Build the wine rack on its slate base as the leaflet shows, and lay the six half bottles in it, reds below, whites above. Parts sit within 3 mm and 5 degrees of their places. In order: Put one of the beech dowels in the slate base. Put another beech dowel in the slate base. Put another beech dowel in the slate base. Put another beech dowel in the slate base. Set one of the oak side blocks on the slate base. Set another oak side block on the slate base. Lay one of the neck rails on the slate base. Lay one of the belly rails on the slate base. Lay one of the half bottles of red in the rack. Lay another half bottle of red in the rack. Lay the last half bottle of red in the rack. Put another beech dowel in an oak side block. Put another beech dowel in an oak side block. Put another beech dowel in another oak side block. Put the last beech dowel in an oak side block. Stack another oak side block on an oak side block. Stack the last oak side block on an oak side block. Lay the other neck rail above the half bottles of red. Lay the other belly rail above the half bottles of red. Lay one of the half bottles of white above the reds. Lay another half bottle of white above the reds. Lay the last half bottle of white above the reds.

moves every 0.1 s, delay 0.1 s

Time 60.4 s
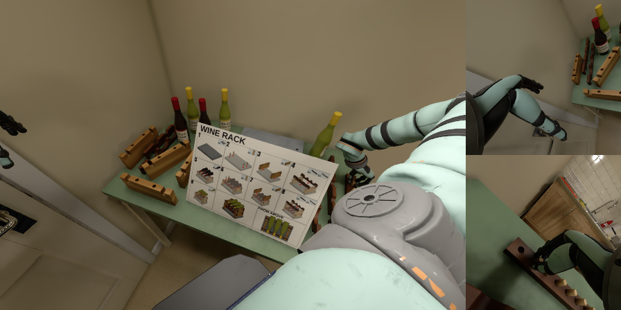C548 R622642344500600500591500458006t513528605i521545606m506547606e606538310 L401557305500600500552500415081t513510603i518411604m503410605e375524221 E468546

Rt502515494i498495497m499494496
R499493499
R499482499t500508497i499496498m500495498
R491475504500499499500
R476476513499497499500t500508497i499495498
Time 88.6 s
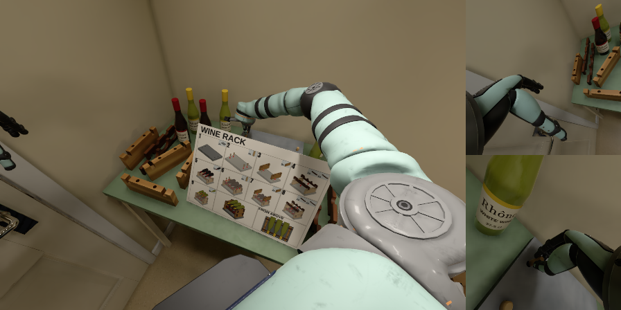C548 R519637412500600501534499594003t512531604i520545605m505547605e553554342 L401558305500600500552500415081t513510603i518411604m503410605e375524221 E468546

R498501499500500495500t502513495i498494498
R499501499500500496500
R499502498
R500502498
R501501499
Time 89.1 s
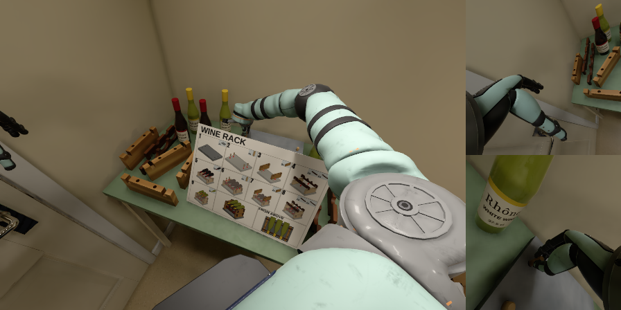C548 R518639412505600500534498594003t513531604i520546606m505547605e550555342 L401558305500600500552500415081t513510603i518411604m503410605e376524221 E468546

R501501499
R500502499
R500502498
R500503498
R500503499
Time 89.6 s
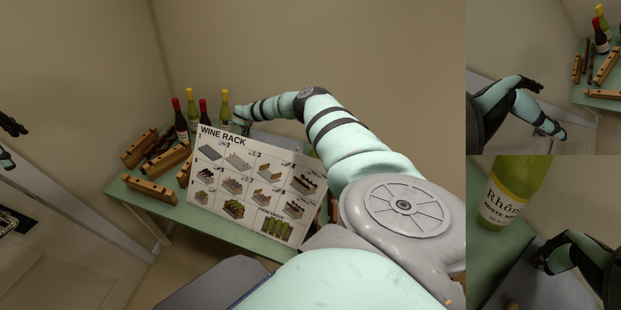C548 R518641413505600500534498594003t513531604i520546606m505547605e549557342 L401558305500600500552500415081t513510603i518411604m503410605e375524221 E468546

R500503499
R501503499
R501503498
R500501498
R500500499
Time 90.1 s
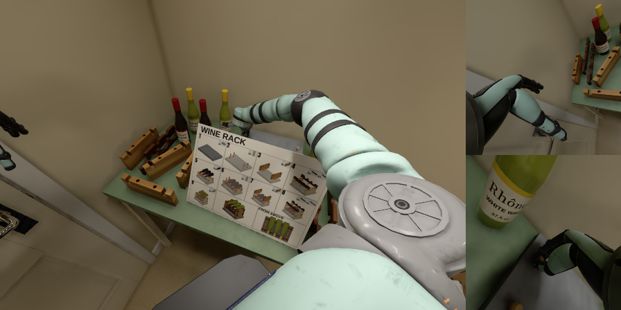C548 R518643413505600500534498594003t513531604i520546606m505547605e549559342 L401558305500600500552500415081t513510603i518411604m503410605e375524221 E468546

hold
Rt500512496i499492497
Rt500510497i499494498m499493497
R500501499t500504499i499498499m500497499
Rt501500500i499501500m500501500
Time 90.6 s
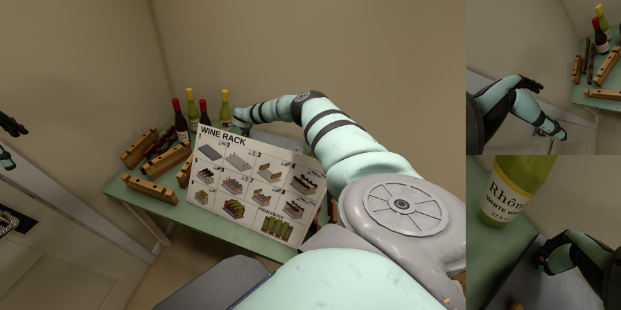C548 R518643413505600500534498594003t513531604i521545606m505547605e548559342 L401558305500600500552500415081t513510603i518411604m503410605e375524221 E468546

Rt500499500i500502500m501502500
Rt500499500i500503500m500503500
R501499499t500498500i500503500m500503500
R501497499t500494500i500507500m500505500
R500489499t500487500i501515500m500511500
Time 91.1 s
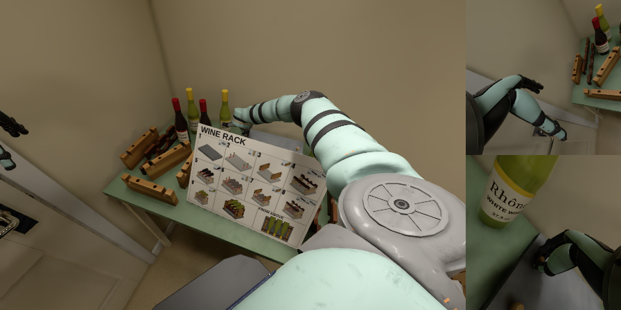C548 R518643413505600500534498594008t513529604i520548605m505550605e548559342 L401558305500600500552500415081t513510603i518411604m503410605e375524221 E468546

R499479498t500485500i499516500m500512500
R495468493498498500500t500491500i499511500
R488460487496494500500i499504500
R482457482494492499500
R477457478492490498500
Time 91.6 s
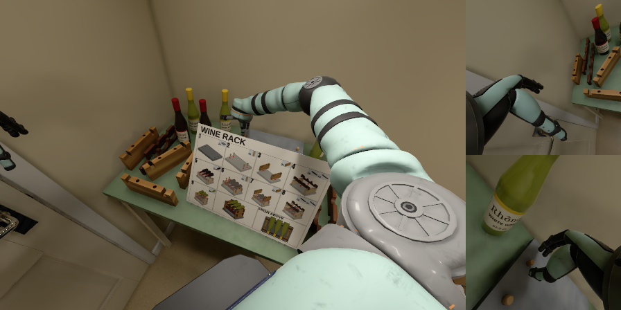C548 R515631410505600498530500595036t513515604i520564605m505563605e552549342 L401558305500600500552500415081t513510603i518411604m503410605e375524221 E468546

R473458476492488497500
R470460476494488497500
R467464476495488496500
R463468476497487494500
R458473476499487492500
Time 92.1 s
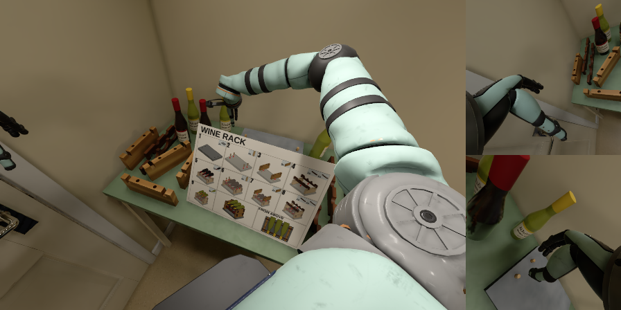C548 R500610398512599489509510599036t513515604i520564605m505563605e551534341 L401558305500600500552500415081t513510603i518411604m503410605e375524221 E468546

R454479476501486491500
R453488477502485490500
R453495478504485490500
R453501480505485491500
R456506481505485491500
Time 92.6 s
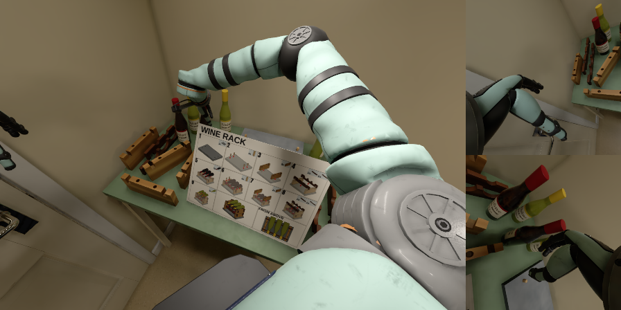C548 R476601386531595498484508598036t513515604i520564605m505563605e531528338 L401558305500600500552500415081t513510603i518411604m503410605e376524221 E468546

R458511481505484492500
R459516481505484494500
R461519481505483495500
R464521482505483495500
R466523482505483496500
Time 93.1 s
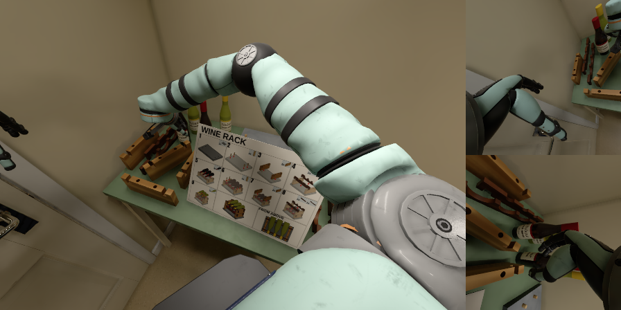C548 R453608377543589517456503590036t513515604i520564605m505563605e510534332 L401558305500600500552500415081t513510603i518411604m503410605e376524221 E468546

R469524483505484497500
R474521485504485498500
R479518488503487499500
R485514491503491499500
R490510493502494499500
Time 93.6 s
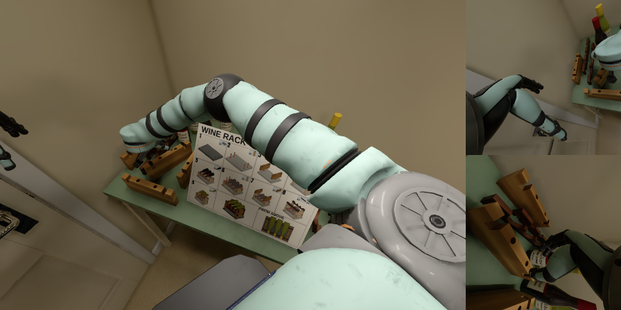C548 R436621369541584536433501574036t513515604i520564605m505563605e498545325 L401558305500600500552500415081t513510603i518411604m503410605e376524221 E468546

R495504496501496500500e498509498
Re502507502
hold
hold
hold
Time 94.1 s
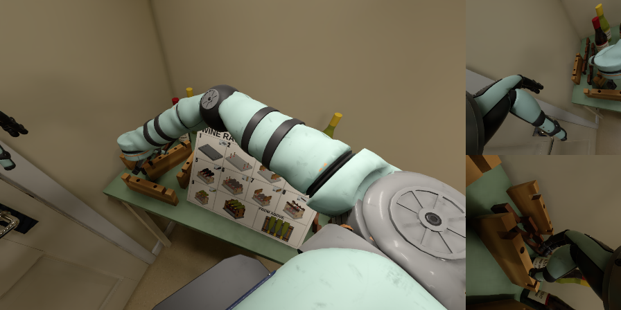C548 R433623367540582540428500570036t513515604i520564605m505563605e496548324 L401558305500600500552500415081t513510603i518411604m503410605e376524221 E468546

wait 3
R502499500
R503499500
hold
hold
R504508500
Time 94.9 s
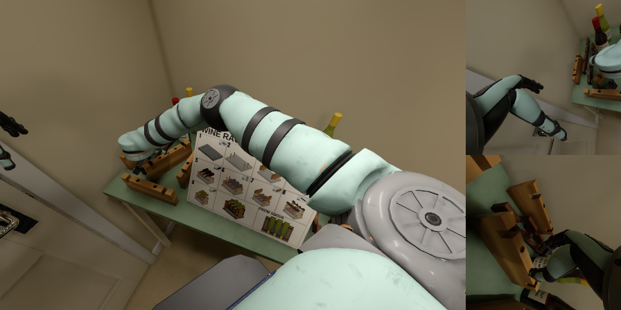C548 R433624367539583540428500570036t513515604i520564605m505563605e497548324 L401558305500600500552500415081t513510603i518411604m503410605e376524221 E468546

R506517500
R507519501
R506517503
R504513502
R503508501
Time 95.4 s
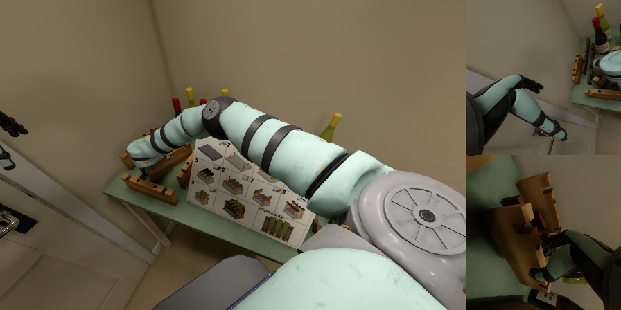C548 R435633368540582540428500570036t513515604i520564605m505563605e497554324 L401558305500600500552500415081t513510603i518411604m503410605e376524221 E468546

R503503500
R502500499
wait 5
Rt500505500i500495500m500495500
hold
Ri500495500m500495500
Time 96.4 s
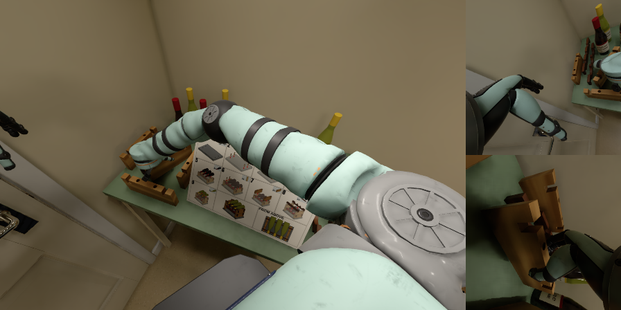C548 R435634369539583540428500570035t513516604i520563606m505563605e497556324 L401558305500600500552500415081t513510603i518411604m503410605e376524221 E468546

Rt500504500i500494500m500495500
Rt500503500i500495500m500495500
Rt500503500i500494500m500495500
Rt500504500i500494500m500495500
Rt500499500i500499500m500499500
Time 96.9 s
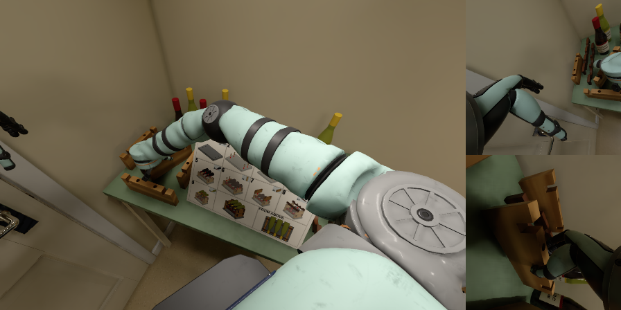C548 R435634369539583540428500570021t513522604i520555606m505555605e497556324 L401558305500600500552500415081t513510603i518411604m503410605e376524221 E468546

Rt500506499i500497499m500498499
Rt501513496i499494497m500495497
Rt502518495i499492497m500493497
Ri499492497m500493497
R502492500t501517495i499491497m500492497
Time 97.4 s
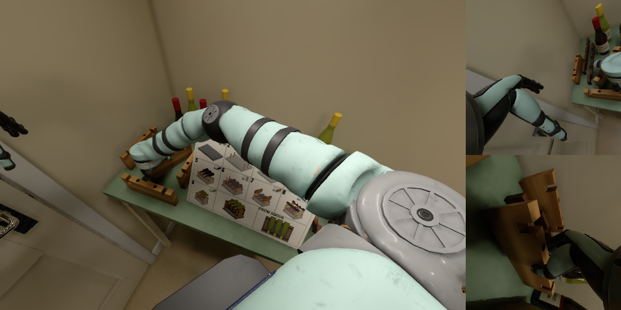C548 R435635369539583540428500570017t513523604i520553605m505553605e497556324 L401558305500600500552500415081t513510603i518411604m503410605e376524221 E468546

R503482500500500501500
R508470502499500502500m499492497
R517460506498500503500
R524456510497500503500
R527454512497500503500
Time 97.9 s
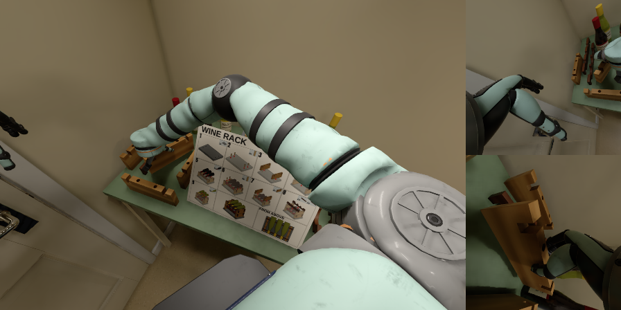C548 R440621371536585539428499569017t513523604i520553605m505553605e502545328 L401558305500600500552500415081t513510603i518411604m503410605e376524221 E468546

R529455512497500504500
R531457511496500504500
R534459512496499503500
R538462513497498503500
R541467513498498503500
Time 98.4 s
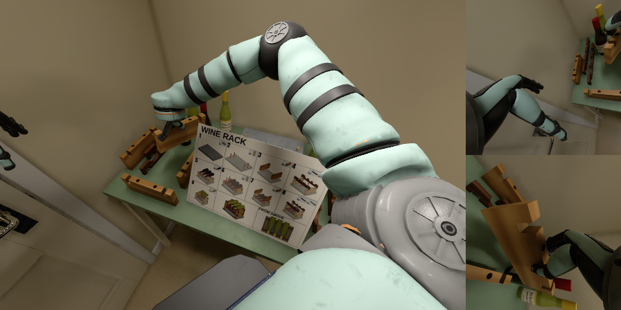C548 R456599377529589535427498568017t513523604i520553605m505553605e523526335 L401558305500600500552500415081t513510603i518411604m503410605e376524221 E468546

R544472514499497503500
R547479517500495502500
R547487520501493501500
R545498524502492499500
R541508527503490498500
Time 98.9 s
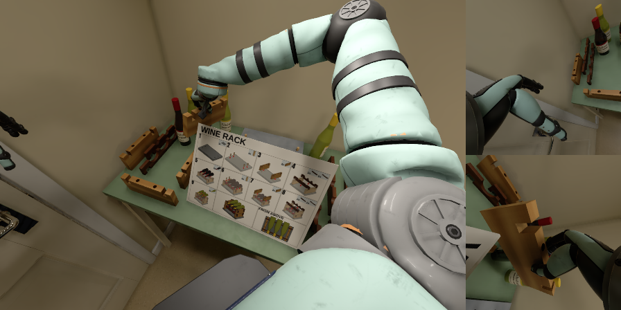C548 R479589387522590537420495560017t513523604i520553605m505553605e550519336 L401557305500600500552500415081t513510603i518411604m503410605e375524221 E468546

R537518527504489497500
R533527524505490497500
R532532519505490497500
R532534514504491496500
R533533509503493496500
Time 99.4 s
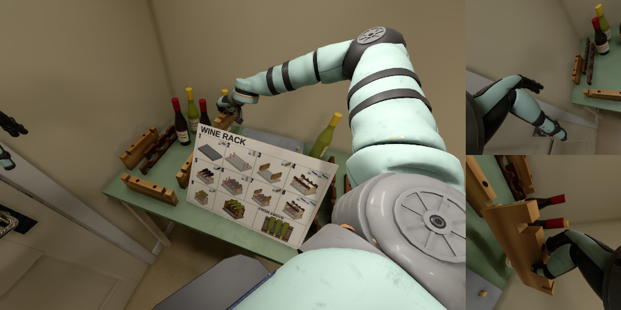C548 R498603401519586548410496543017t513523604i520553605m505553605e565528336 L401558305500600500552500415081t513510603i518411604m503410605e375524221 E468546

R532530504502495497500
R529526501502496498500
R524522500502496498500
R517517500
R511512499501499499500
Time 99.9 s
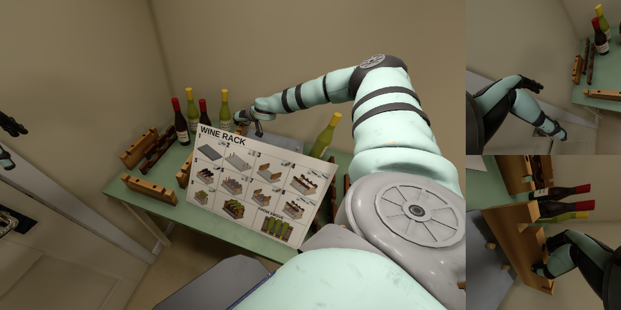C548 R513619403519583553406499534017t513523604i520553605m505553605e573538336 L401557305500600500552500415081t513510603i518411604m503410605e375524221 E468546

R505507498
R501501498
hold
hold
hold
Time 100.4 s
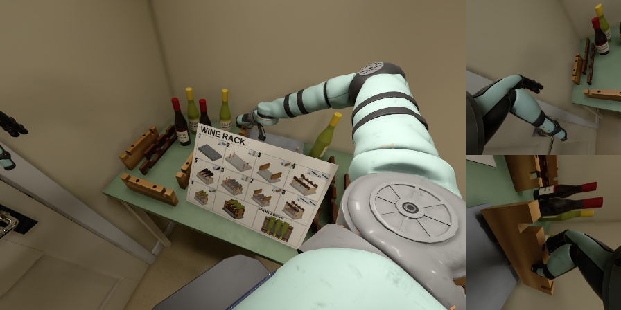C548 R516622404519582553406500534017t513523604i520553605m505553605e575541336 L401558305500600500552500415081t513510603i518411604m503410605e375524221 E468546

hold
hold
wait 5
R499498498
R498497497
hold
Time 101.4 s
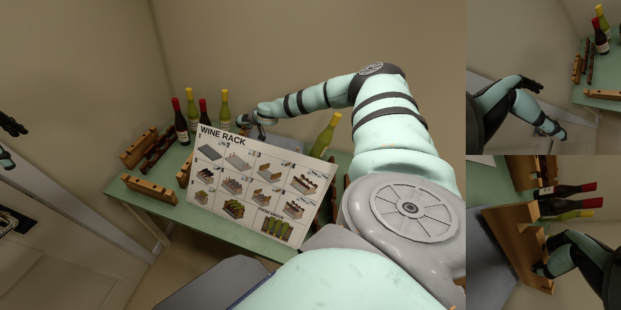C548 R515622404519582553406500534017t513523604i520553605m505553605e575541336 L401557305500600500552500415081t513510603i518411604m503410605e375524221 E468546

hold
R500498499
R499499499500500499500
R497500499499500497500
R497501499t502517495
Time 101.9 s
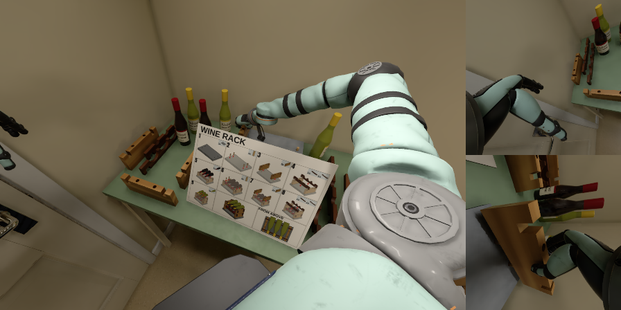C548 R515623404520582553406501534017t513523604i520553605m505553605e574541336 L401557305500600500552500415081t513510603i518411604m503410605e375524221 E468546

R499503499
R500503498
R500503498
R500503498
R501497499
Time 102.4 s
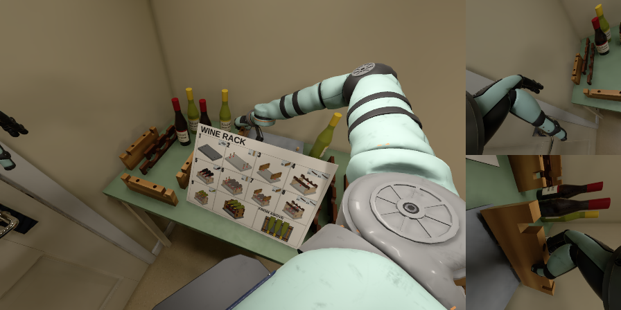C548 R514625404521582553406502534017t512524604i520553605m505553605e572542337 L401557305500600500552500415081t513510603i518411604m503410605e375524221 E468546

hold
hold
hold
hold
hold
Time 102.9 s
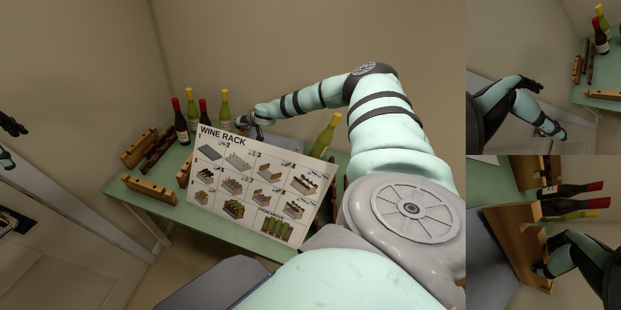C548 R514625404521582553406502534017t513523604i520553605m505553605e572541337 L401558305500600500552500415081t513510603i518411604m503410605e375524221 E468546

R500494497502500499500
R499492497
hold
R500497498501500500500
hold
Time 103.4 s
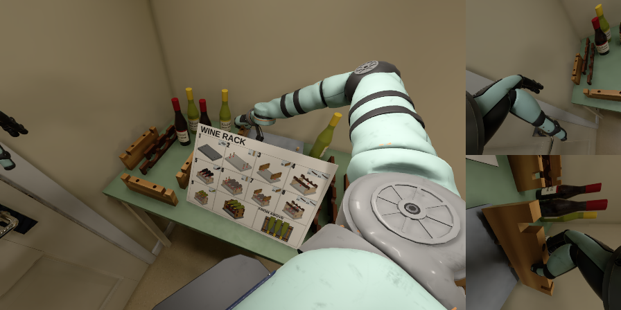C548 R514623403522581554406503534017t513523604i520553605m505553605e573541337 L401557305500600500552500415081t513510603i518411604m503410605e375524221 E468546

R500497498
hold
hold
hold
R500498499499499500500
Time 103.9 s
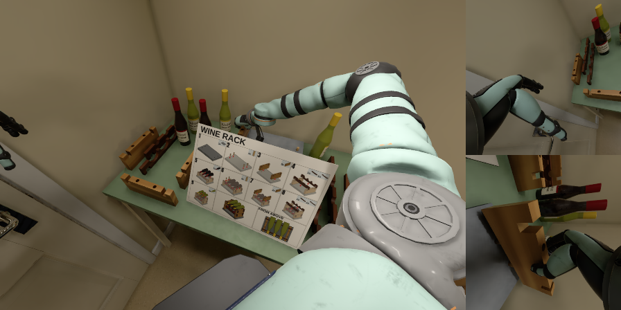C548 R514623403522581554406502534017t513523604i520553605m505553605e573541336 L401557305500600500552500415081t513510603i518411604m503410605e375524221 E468546

R500499499498499499500
R501500499498500499500
R500501499
R500501499
R500502498
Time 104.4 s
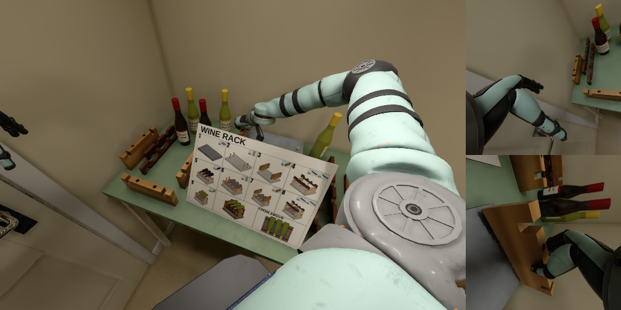C548 R515624404522582553406504533017t513523604i520553605m505553605e572540337 L401558305500600500552500415081t513510603i518411604m503410605e375524221 E468546

R500503498
R500503498
R500502498
R500502498
R500503498
